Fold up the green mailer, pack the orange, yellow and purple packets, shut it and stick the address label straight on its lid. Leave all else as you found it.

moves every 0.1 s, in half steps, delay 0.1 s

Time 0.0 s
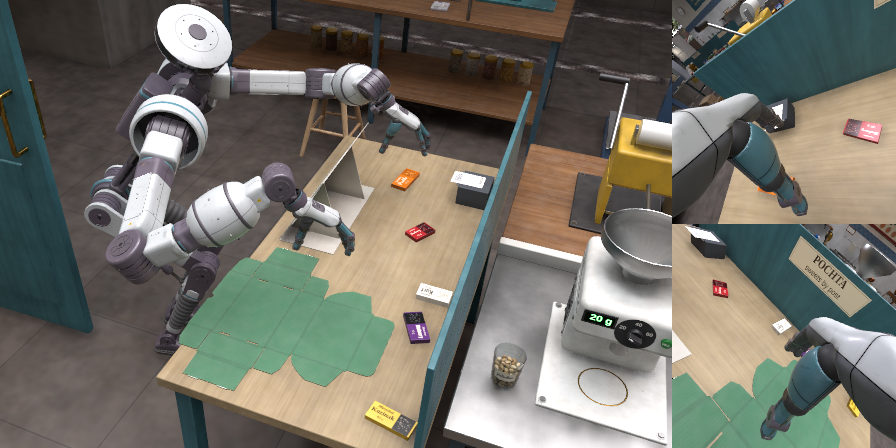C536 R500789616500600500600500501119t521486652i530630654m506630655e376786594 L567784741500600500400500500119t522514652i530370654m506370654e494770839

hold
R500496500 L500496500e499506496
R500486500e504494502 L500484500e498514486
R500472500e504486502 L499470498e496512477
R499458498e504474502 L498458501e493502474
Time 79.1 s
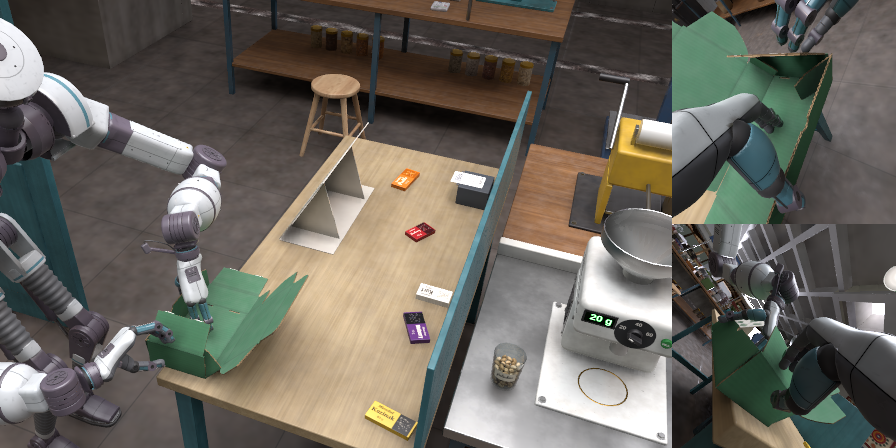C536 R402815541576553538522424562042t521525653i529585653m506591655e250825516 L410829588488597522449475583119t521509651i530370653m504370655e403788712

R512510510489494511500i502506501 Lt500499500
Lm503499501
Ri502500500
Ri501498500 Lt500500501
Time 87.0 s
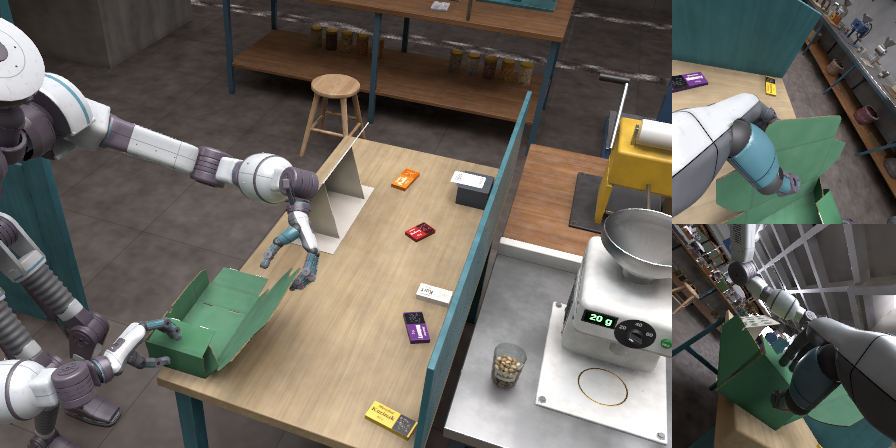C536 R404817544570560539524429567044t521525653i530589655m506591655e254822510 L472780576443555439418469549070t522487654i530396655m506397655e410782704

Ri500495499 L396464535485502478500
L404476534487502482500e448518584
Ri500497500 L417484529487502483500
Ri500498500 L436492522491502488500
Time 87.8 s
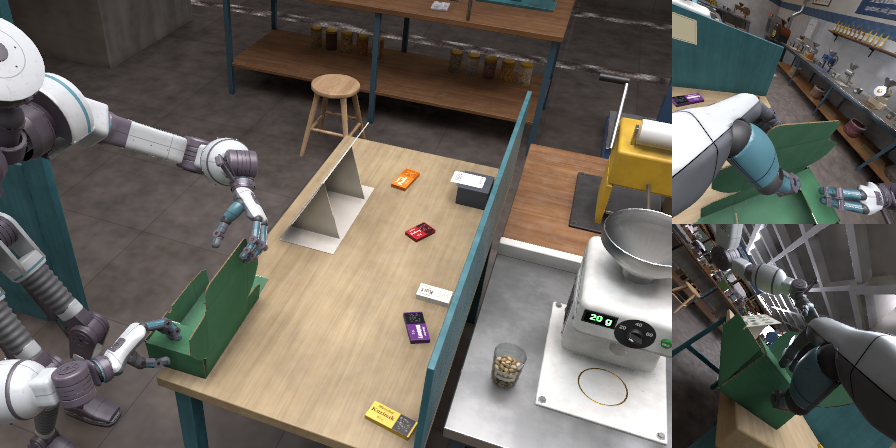C536 R404817544569561538524431568043t521525653i530588654m506591655e254821509 L442771587457558431414497551070t522487654i530397655m506397655e393788730

R508514503472496515500i501500500 L494502502
R508514503467496519500i500499500
R507516506465496520500i500499500
R505516507464496518500i500501500
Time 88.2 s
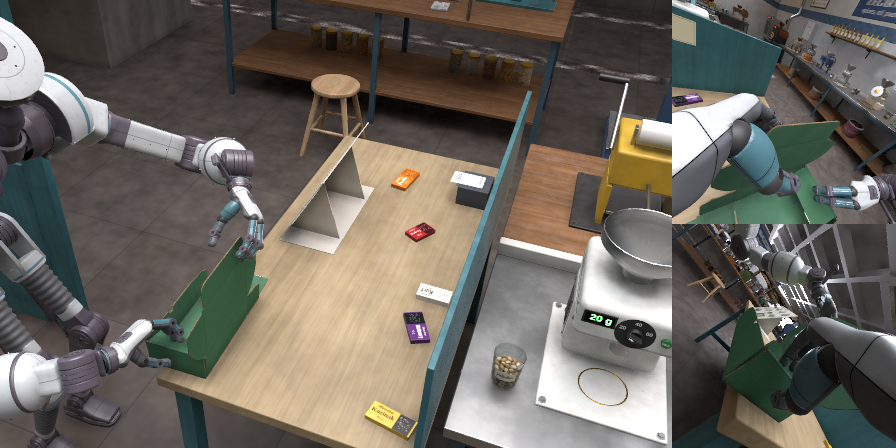C536 R405819545562573528528446580044t522525653i530589654m506591655e258813498 L440771587457558431414498552070t522487654i530397655m506397655e392788732

R502516506464498518500
R502518506464498518500
R505518507464498518500i500498500
R507522512466498517500
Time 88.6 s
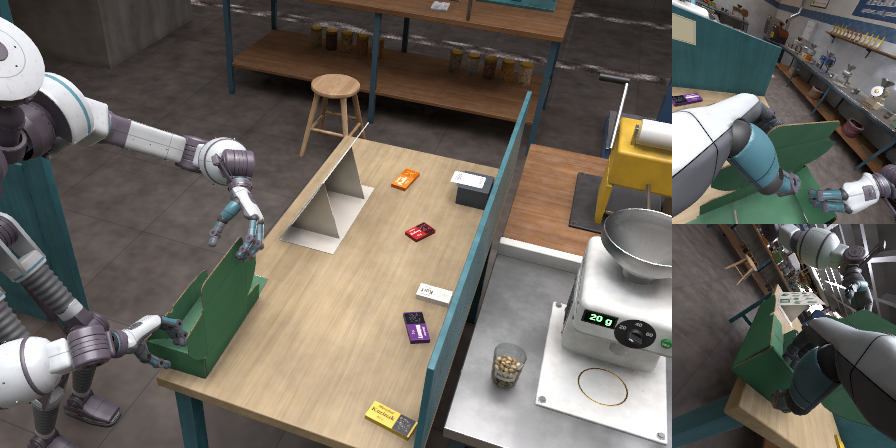C536 R406823546551586507532474591046t522525653i530592654m506591655e269805488 L440771587457558431415498552070t522487654i530397655m506397655e392788732

R510522515469500514500t500501500i500499500m499499500
R514522514476500511500t500504500i500501500m499495500 L504500505
R518520508481500507500t500505500m500494500 L505498513
R516516503487500505500m500494500 L514496536
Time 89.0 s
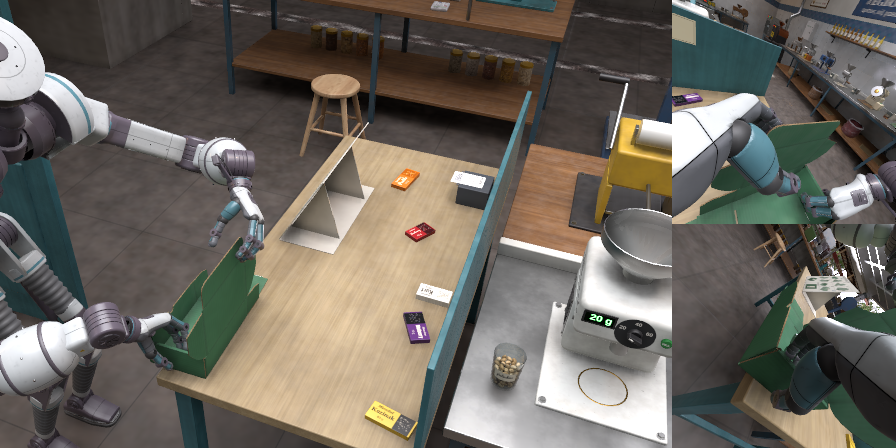C536 R407827548543590491533494594044t522527653i530592654m506589655e277805488 L441771588457558431415498552070t522487654i530397655m506397655e392788732

R509512501489500504500t500504500m500500499 L526496563
R504506499491500504500t500505499i500496500m500498499 L535494587
R501504497493500503500t501514497i500490499m500495499 L538496601
R499504496493500503500t502522494i500485497m501491498 L536508600504500500500
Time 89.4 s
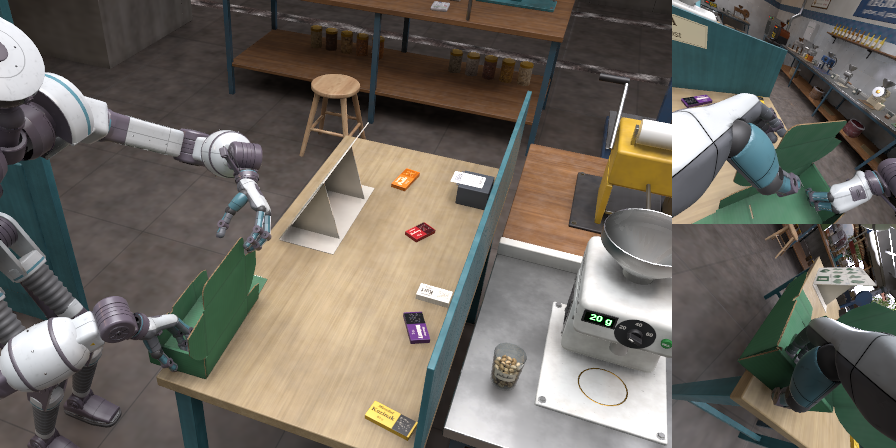C536 R409829547541590483533503594038t522531653i530592655m506586654e282805489 L445770599457558431414498552070t522487654i530397655m506397655e388785740

R499502496493500503500t502522494i500486497m501491498 L534524594511500500500
R499502496493500503500t501518495i500487497m500490497 L528544584515502501500
R499502496493500503500m500490497 L524558574517502500500m500501500
R499504498493500503500 L520576548515500501500t500496500i500504500m500505500
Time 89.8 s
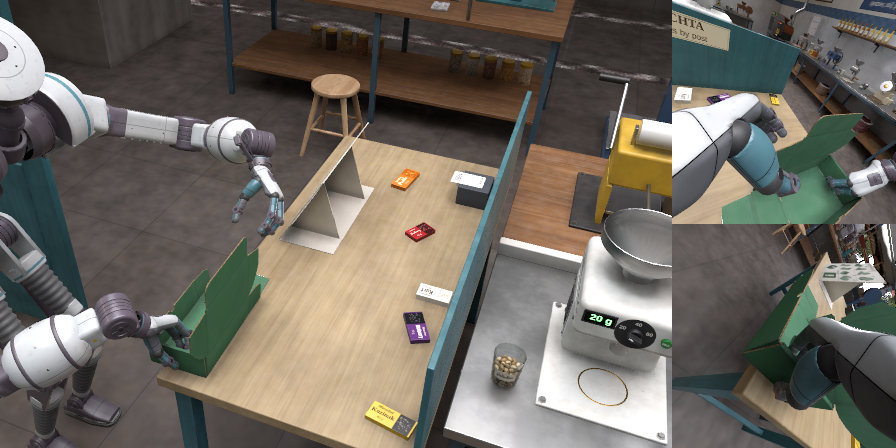C536 R409830546539590478533508594022t523540651i530584653m506581654e284804488 L452775619457562434414495551070t522487654i530397655m506397655e382779751

R499504496493500503500 L520590520511498502500t500493500i500508500m500508500
R500504496494500502500t501518495 L521604494508498503500t500490500i500510500m500510500
R500504494494500502500 L523608483t500489500i500506500m500506500
R500502494494500502500t500518494i500489497m500491498 L522610479503498503500t500497500i500505500m500506500e498538473
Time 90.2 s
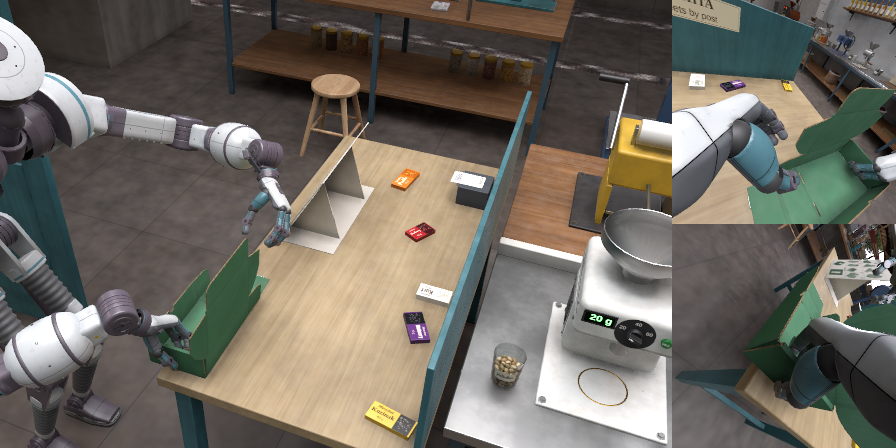C536 R409830546538589474532513594017t523542651i530581653m506578653e285804488 L456793625456566439414490551056t522481654i530405655m506405655e380781752

R498502494i500488497 L520604480503496503500t500497500i500504500
R498500494501500502500 L517582483t500500499i500502500m500502500
R498500494506500500500t500512496i500493498 L510558488503498501500t500491499i500505499m500503499
R498498494517500494500t500507499i500496500m501495499 L506530493t500499500i500501500m500500499
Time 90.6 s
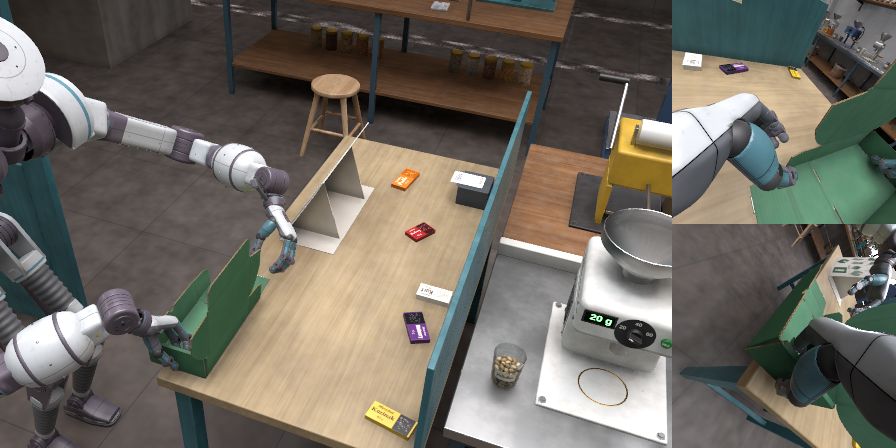C536 R408830545537589473532515593008t522547650i530576652m506574653e285803487 L460814621455566440414487549045t522475653i529410655m506410655e379789746

R497498493526500490500t500505499i500497500m501494499 Li500499500
R495498493534500487500t500507498i500496499m500494498 Lt500502500i500499500m500499500
R497498493537502486500t500506498
R497500493536502488500t501509497i500496498m500493497
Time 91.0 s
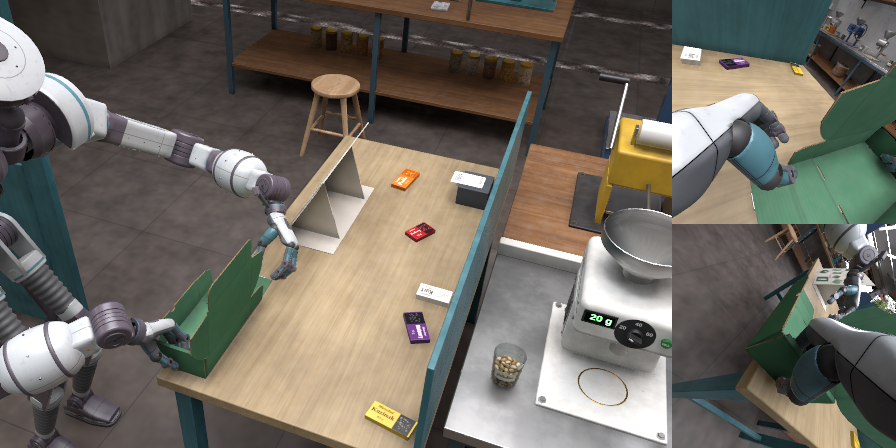C536 R408830544542590488532498595005t522549650i530575653m506574654e278803487 L461818621455566440414486549043t522473653i529411654m506411654e379790745

R499500492534500489500t501511496i500494498m501492496
R500500494526500490500t501507498i500496499m501493497
R500500496518502491500t500504499i500497499
R500500500509500495500 L500500500
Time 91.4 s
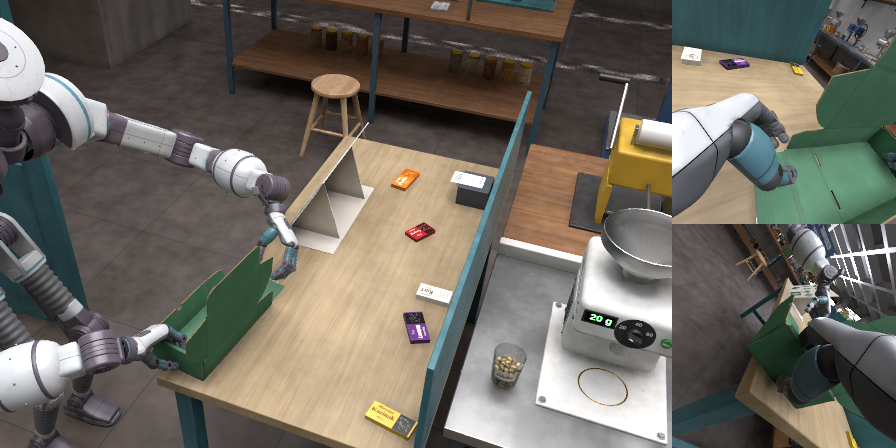C536 R408829543549587510532472591005t522550650i530575653m506574654e268806489 L461818621456567440414486549042t522473653i529411654m506410654e379790745

R500500500504500499500t500504499
R500500500t501506498i500495498m500491496
Rt501507498i500494499
Rt501510497i500493498m500489495
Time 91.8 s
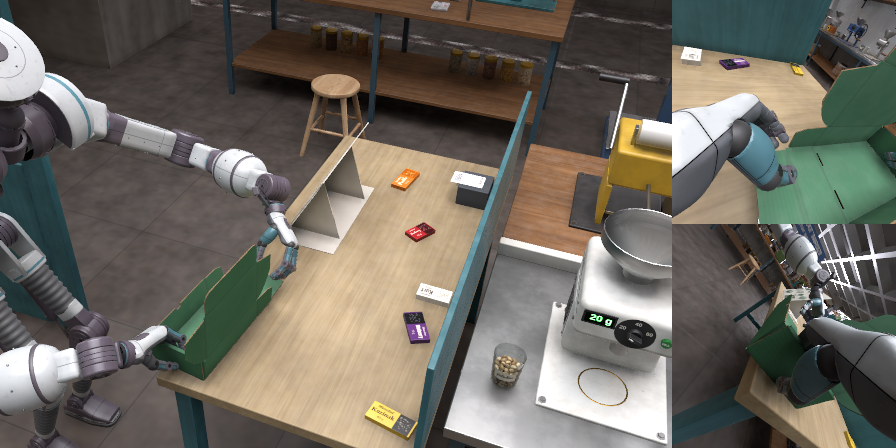C536 R408829543550586512531469590005t522549650i530575652m506574654e268806489 L461818621456567440414486549042t522473653i529411654m506410654e379790745

Rt501512496i499492498
Rt501509497i499494498m500491496
Rt501507498i500495499
Rt501510497i500494498
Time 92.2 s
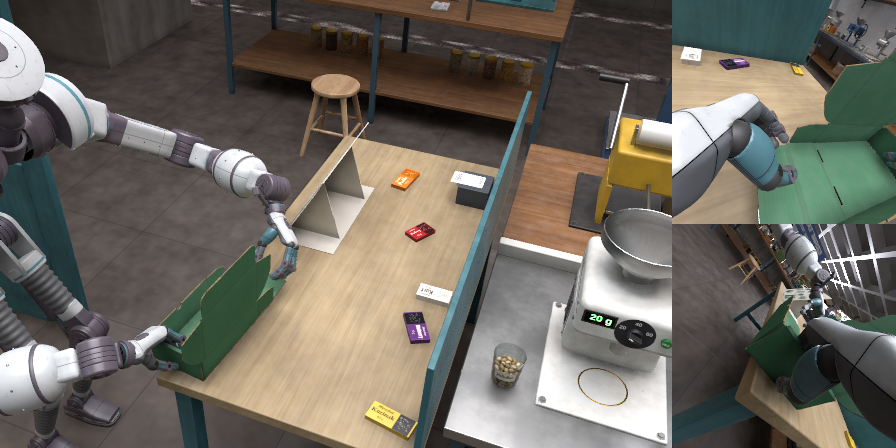C536 R408829543550586512532469590004t522549651i529574653m505573654e267806489 L461818621456567440414486549042t522473653i529411654m506410654e379790745

R497496503t502513496i500492497m501490495
Rt502512496
Rt501507498i500496499m501492496
Rt501509497i500494498m501491495
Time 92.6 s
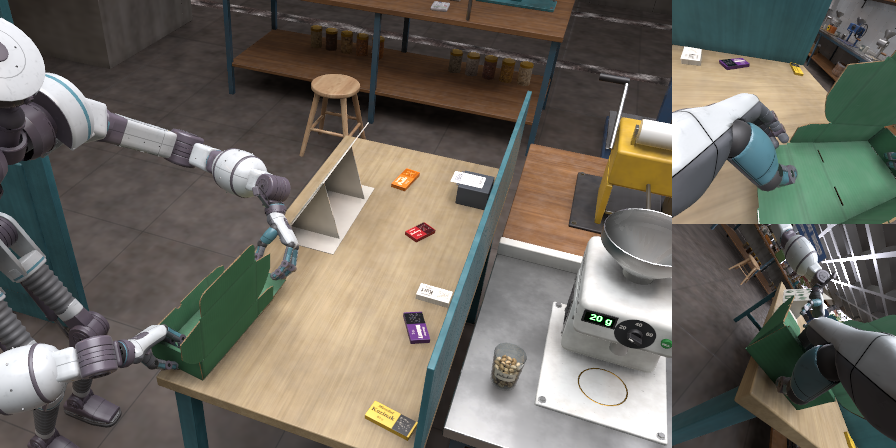C536 R408829544550586512532469590004t522549651i530574653m506573654e267806489 L461818621456567440414486549042t522473653i529411654m506410654e379790745

Rt501508498i500495499
R500500500500500500500t501510496i500493497m500490495
R501500502491500504500t501513496i500492497m500489495
R501500504481500505500t502514495i500491497
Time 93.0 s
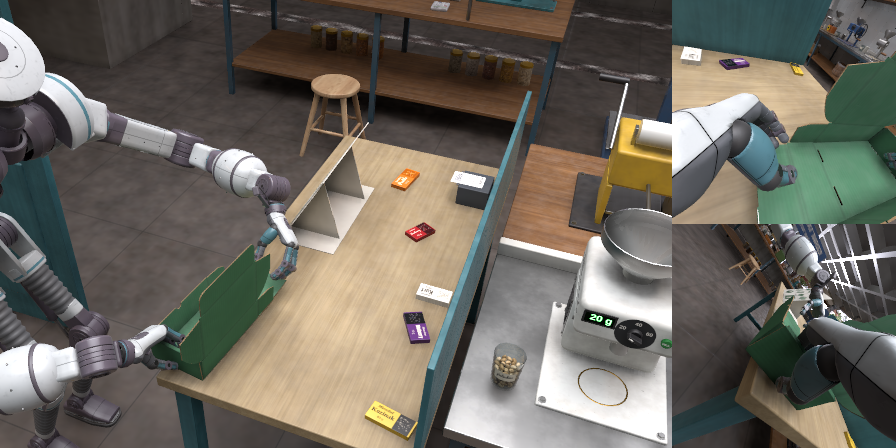C536 R408829544550586511532470590004t522549651i530574653m506573654e268805489 L461818621456567440414486549042t522473653i529411654m506410654e379790745

R502500506471500509500t501512496m501489495
R501502508468498512500t501509497i499494498m501490495
R503504507466500513500t500508498
R503504507464500512500
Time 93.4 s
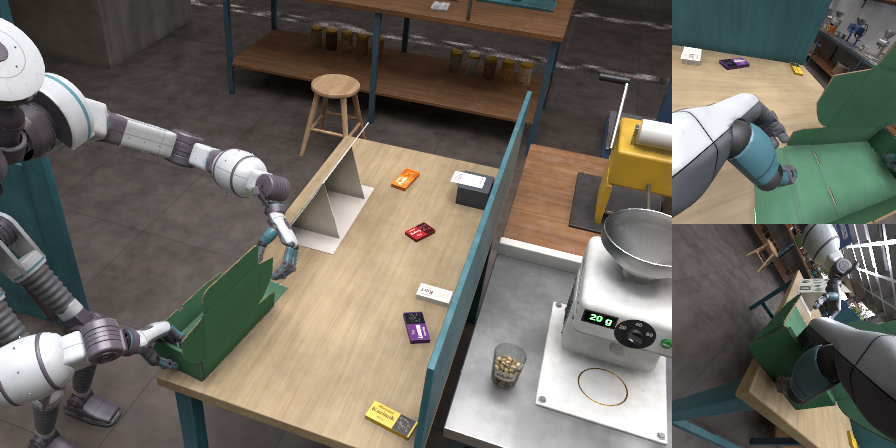C536 R408830544545589496532488594004t522549651i530574653m506572654e274803486 L461818621456567440414486549042t522473653i529411654m506410654e379790745

R503508507464500512500m500492496
R503510507464500514500t500512496i500493498
R502514506466500513500t501515495i500492498
R502516506468500512500t501518493i500490497m501493496
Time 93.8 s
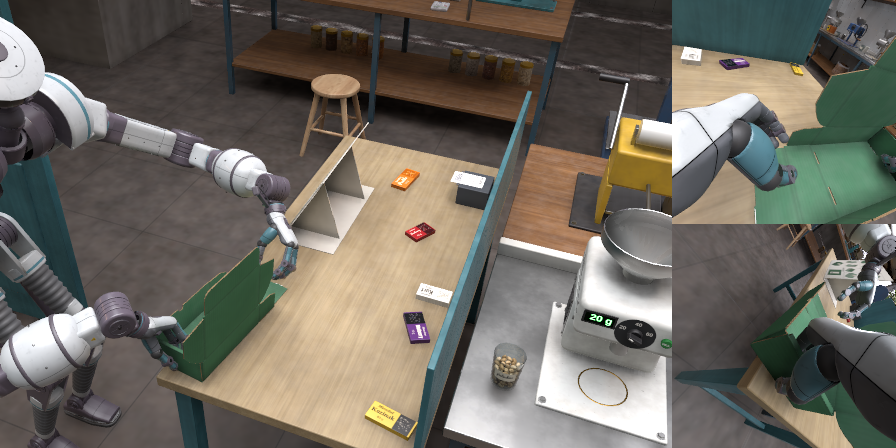C536 R408830545537589473533515593004t522547652i529574653m505569653e285802486 L461818621456567440414486549042t522473653i529411654m506410654e379790745

R501516502476500509500m501493497
R500516500486500508500t500520493i501489497m501493497
R499516498493500505500i501490497
hold
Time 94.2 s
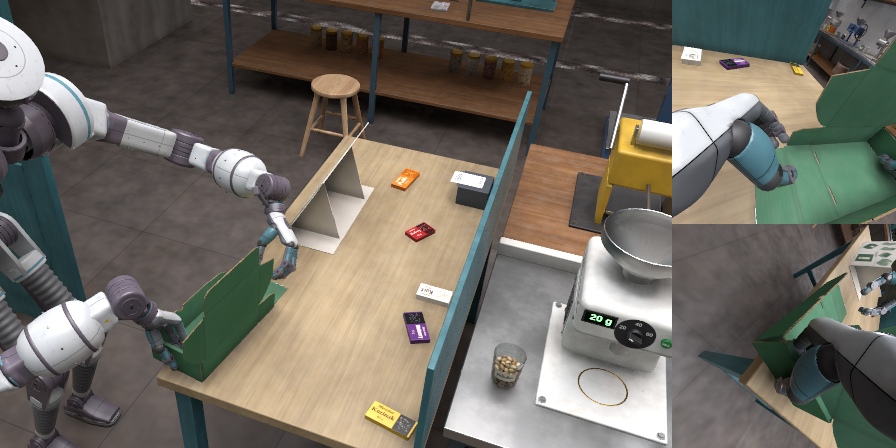C536 R408830545532585458532532589004t523546652i529573652m506568652e293802488 L461818621456567440414486549042t522473653i529411654m506410654e379790745

hold
R498512494508504499500t500526489i500488496m500493497
R498510494517508494500t501531486i500485494m500492496
R498506494526512490500t501532486i500484494
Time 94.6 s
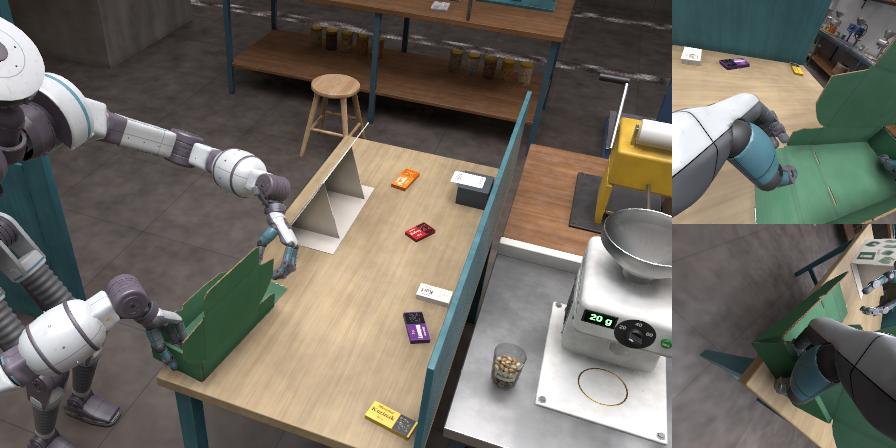C536 R408830545532585458533531589004t523546652i529573652m506567652e293802488 L461818621456567440414486549042t522473653i529411654m506410654e379790745

R498502494529514487500m501491495
R498500494531516486500m501490495
R499498496527514487500t502523491i500488496m501491496e445516508
R501498497520510490500t501507498i500496499m500496499
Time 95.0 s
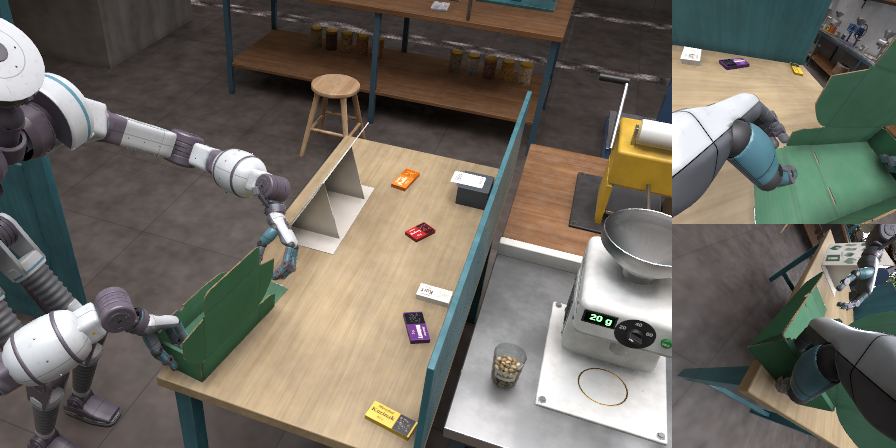C536 R408830545536589472544511589003t521548652i529573653m506570653e283804488 L461818620456567440414486549042t522473653i529411654m506410654e379790745

R500500500511506494500t501499500i500500499m500498499
Rt500498500i500500499m500499499
R500500500502502499500i500501500m500499499
Rt500499500i500501500m500500499
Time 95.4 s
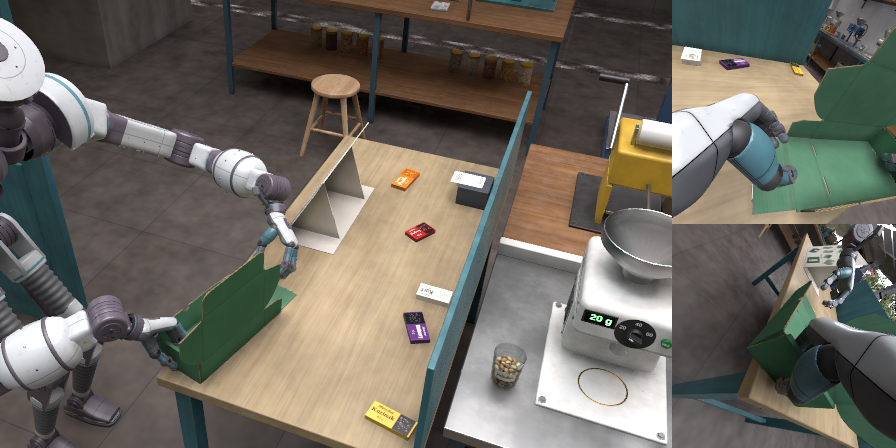C536 R408830545538590478548501588007t521545652i529574653m505571654e277806489 L461818621456567440414486549042t522473653i529411654m506410654e379790745

R500498500t500498500i500503500m500502499
R499494498t500491500i500508501m500509500
R500486500t500486500i500513501m500515500
R502462499i500512501m500512501
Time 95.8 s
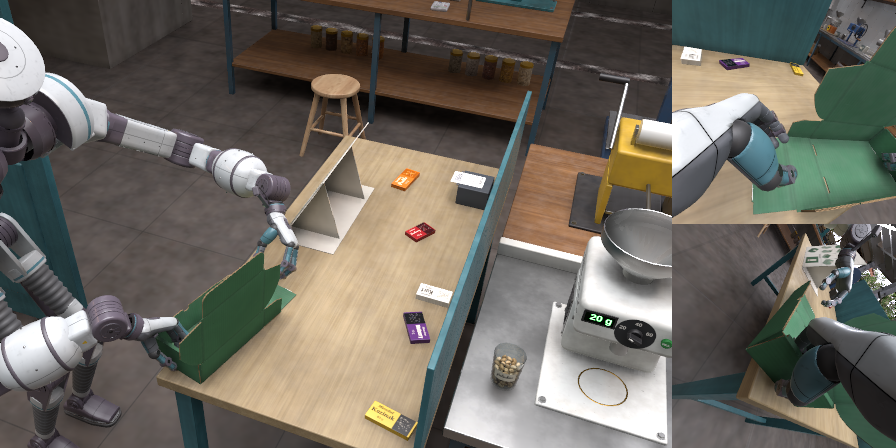C536 R408829545538590479549500587019t521539652i529580653m505578653e278806489 L461818621456567440414486549042t522473653i529411654m506410654e379790745

R504438499t500493501i500507501m500506501
R505424496500500504500
R502430495500500511500i500500501
R500448489501502521500i500498500
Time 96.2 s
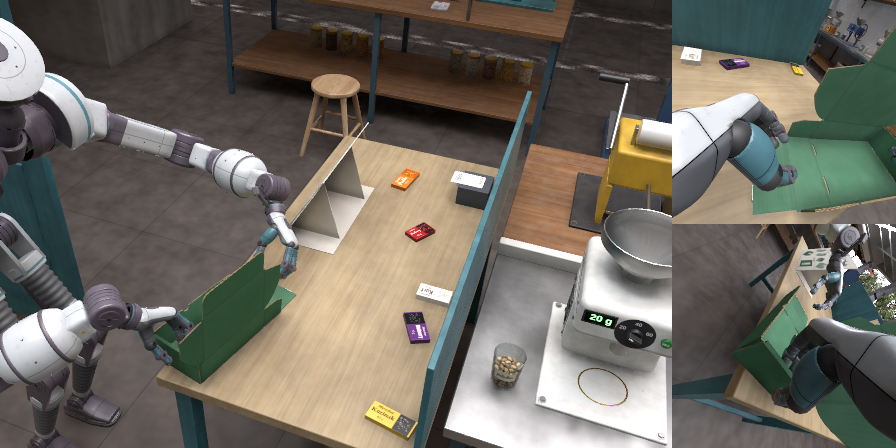C536 R408817544537590478549501587038t521530653i529589655m505587654e284801485 L461818621456567440414486549042t522473653i529411654m506410654e379790745

R499468485501502530500i500497500
R500482483499504537500
R500488483498504539500
R499490485499504537500
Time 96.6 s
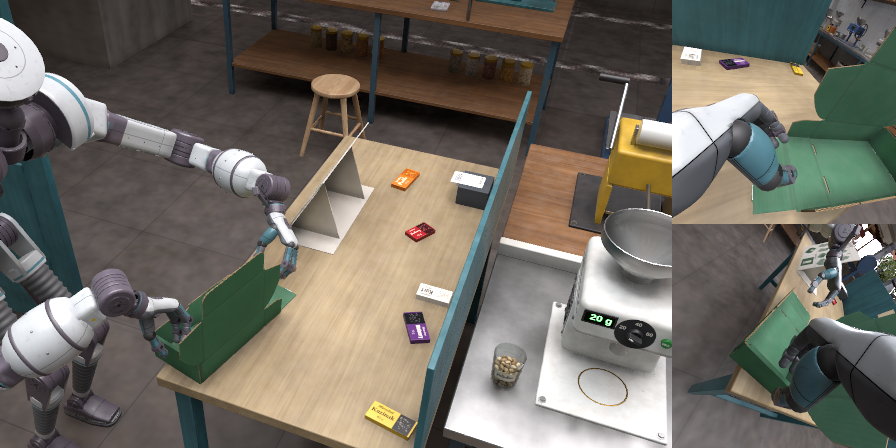C536 R407811542520595478549510587037t521530653i529587655m505587654e294797484 L461818621456567440414486549042t522473653i529411654m506410654e379790745

R499492487499502530500
R499496492500502517500
hold
hold
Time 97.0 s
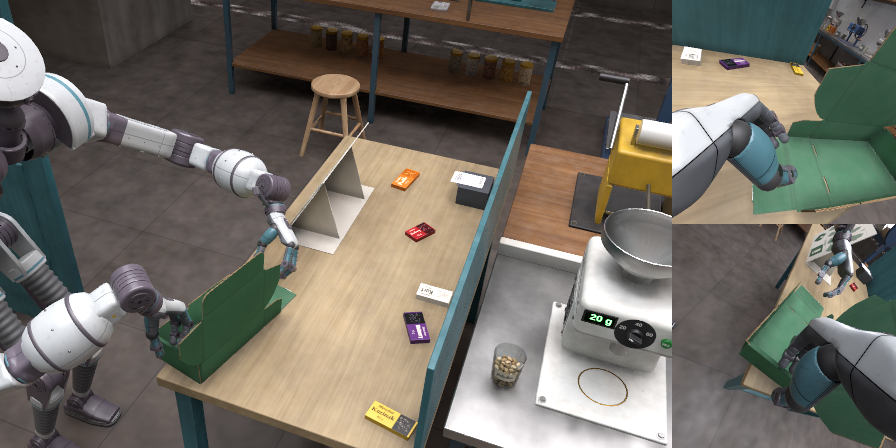C536 R407809539500597477547520586037t521530653i529586655m505587654e304793484 L461818621455567440414486549042t522473653i529411654m506410654e379790745

R500498500
R500500500
R499508503500504500500
R497516503500510500500
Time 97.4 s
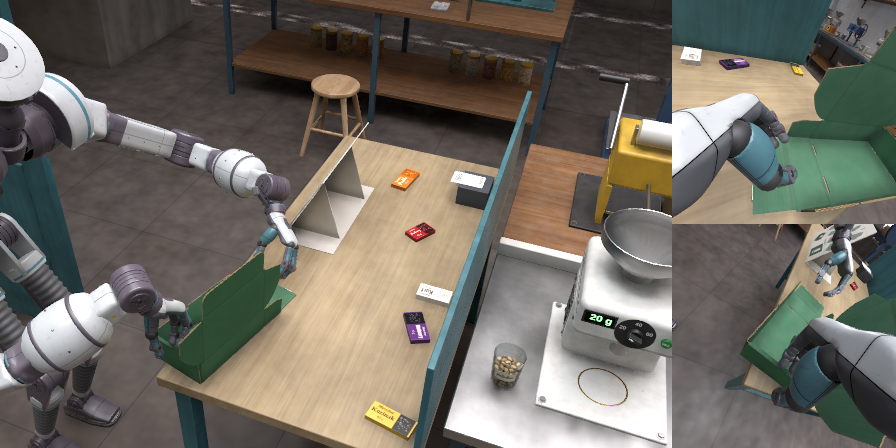C536 R406809539499597477547520586037t521530653i529586655m505587654e304793484 L461818621456567440414486549042t522473653i529411654m506410654e379790745

R496520501500512500500
R496520500500512500500
R496520500499508503500
R497520499499504503500i501504501
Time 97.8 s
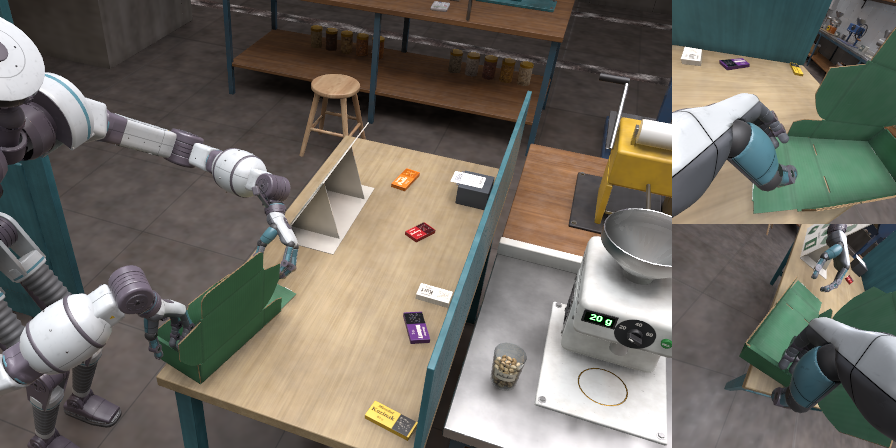C536 R406811540498598478555519581034t521530653i529582653m505587654e302795484 L461818621456567440414486549042t522473653i529411654m506410654e379790745

hold
Ri502508503
Ri502510503
Ri502511503m501501501
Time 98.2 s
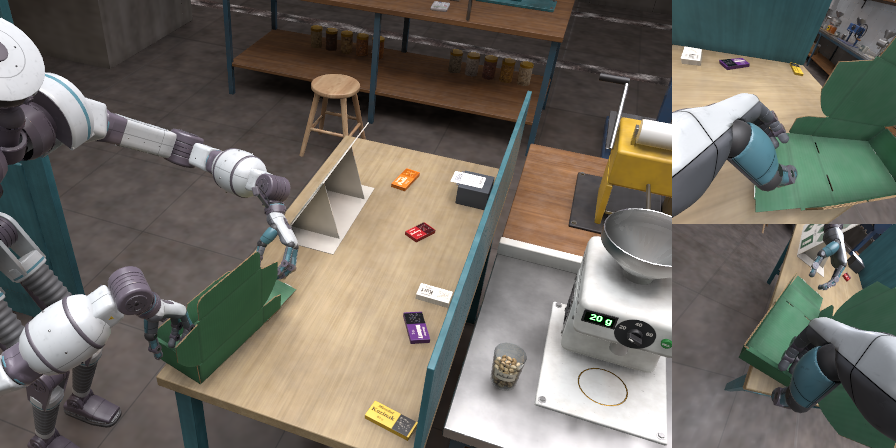C536 R406811540498598479556519581033t521530653i529580653m505586654e302795485 L461818621456567440414486549042t522473653i529411654m506410654e379790745

R496516500i502512503
R493504498496502501500i502513503
R491490499496506501500t500499500i502514503
R495484504498512501500t500496500i501516502m499504500
